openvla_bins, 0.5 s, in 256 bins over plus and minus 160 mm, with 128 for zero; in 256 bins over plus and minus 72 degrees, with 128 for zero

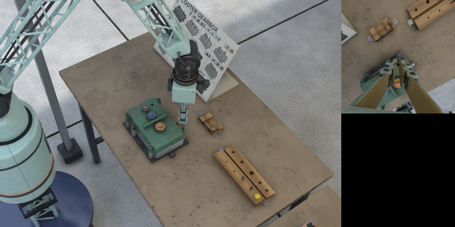R 49 15 1731, -1 60 80, -12 80 -60, 8. Camera 1547, 0 -60 -80

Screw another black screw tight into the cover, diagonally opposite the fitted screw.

128 135 137 128 128 128 0
